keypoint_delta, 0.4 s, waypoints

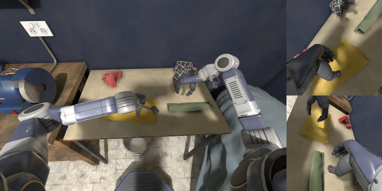R 216 469 413, 1 100 -1, -91 1 42, 36, tips 15 21 124, 21 72 125, 4 72 125, -12 73 122, -28 74 109. L -18 520 338, -3 100 2, -31 1 -95, 39, tips 15 -19 125, 21 -73 125, 4 -73 126, -13 -73 122, -28 -75 109. Base. Head -3 50. Camera 1402, 0 77 64, 100 0 0

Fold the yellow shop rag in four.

R444525465503499510497499494t500500500i500500500m500500500r500500500l500500500 L427502494475500531515499497t500498500i500501500m500501500r500501500l500500500 B500500500
